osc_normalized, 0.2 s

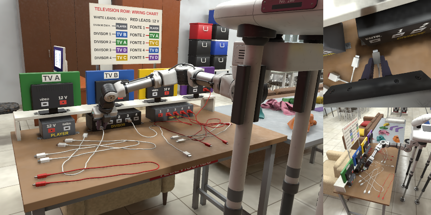R 817 356 42, 51 1 -86, 0 -100 -1, 20. Base. Camera -399 771 467, 82 -52 -25, -53 -85 3

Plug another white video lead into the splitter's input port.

[0.041, -0.014, 0.023, -0.014, -0.004, 0.001, 1.00, 0.000, 0.000, 0.000]
